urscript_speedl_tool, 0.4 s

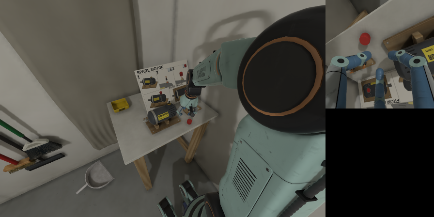R 132 454 461, -2 97 23, -87 -13 47, 39, tips 0 -27 147, 24 13 147, -24 14 147. Base. Head -32 43. Camera 558, 0 68 73, 100 0 0

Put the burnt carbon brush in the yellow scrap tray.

speedl(in_tool([0.005, 0.157, -0.110, 0.10, 0.19, 0.02]), a=5)
rq_move(186)
set_thumb([0.000, 0.000, 0.000])
set_index([0.000, 0.000, 0.000])
set_middle([0.000, 0.000, 0.000])
set_base([0.000, 0.000, 0.000])
set_head([0.00, 0.00])
